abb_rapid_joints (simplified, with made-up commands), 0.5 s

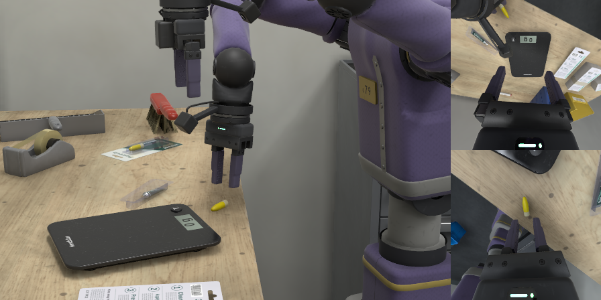R joints 115 9 -122 97 -77 54 43, 362 22 49, 11 8 -99, 61 -79 0, 24. L joints 124 20 -109 60 118 -97 37, 440 107 225, 0 0 -100, 0 100 0, 68. Torso joints 376. Camera 654 1112 427, -25 -93 -28, -97 26 -1
T_ROB_R: MoveAbsJ [115.1,9.4,-122.3,97.3,-77.2,54.4,42.6], v10, fine, tool0;
T_ROB_R: g_MoveTo 24.1;
T_ROB_L: MoveAbsJ [124.3,19.6,-109.2,59.7,118.1,-97.2,37.3], v10, fine, tool0;
T_ROB_L: g_MoveTo 68.0;
Set_torso [375.8];

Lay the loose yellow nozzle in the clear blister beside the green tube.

T_ROB_R: MoveAbsJ [113.3,8.0,-125.4,96.6,-78.4,50.9,42.7], v30, fine, tool0;
T_ROB_L: MoveAbsJ [124.1,19.7,-109.2,60.0,118.0,-97.0,37.4], v10, fine, tool0;
Set_torso [377.2];
